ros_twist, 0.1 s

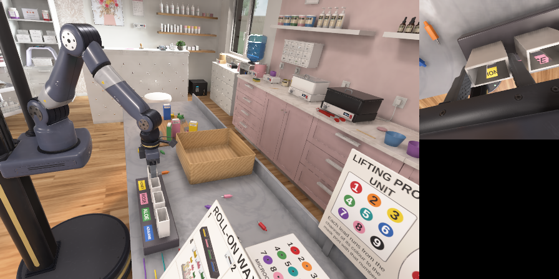R 426 -294 99, -1 0 -100, -2 -100 0, 57. Base. Camera 348 -1033 645, 35 81 -47, 93 -36 7

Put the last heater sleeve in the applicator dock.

twist: {linear: {x: -0.003, y: -0.003, z: -0.018}, angular: {x: 0.00, y: 0.00, z: 0.00}}
gripper: {position: 0.046}
cmd_vel: {linear: {x: 0.000, y: 0.000}, angular: {z: 0.00}}
